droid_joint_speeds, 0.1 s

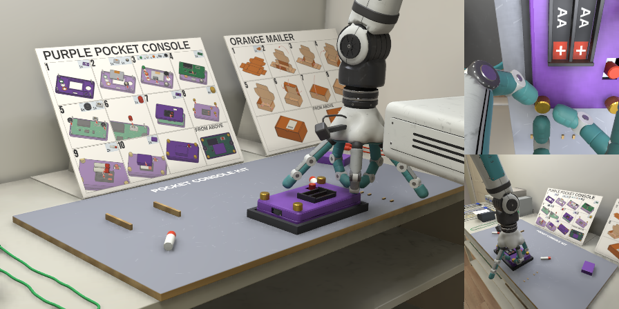R joints -17 20 141 0 18 54, 371 96 51, 0 0 -100, 79 -61 0, 23, tips 0 -20 133, 113 -36 129, 12 15 133, -12 16 133, -112 -36 129. Torso joints 709. Base. Camera -617 859 424, 86 -45 -25, -46 -89 2

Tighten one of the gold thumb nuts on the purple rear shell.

[0.01, 0.05, -0.01, 0.01, -0.04, -0.01, 0.85, 0.000, 0.000, 0.000, 0.000, 0.000, 0.000, 0.000, 0.000, 0.000, 0.000, 0.000, 0.000, 0.000, 0.000, 0.000, 0.000, 0.000, 0.000, 0.00]
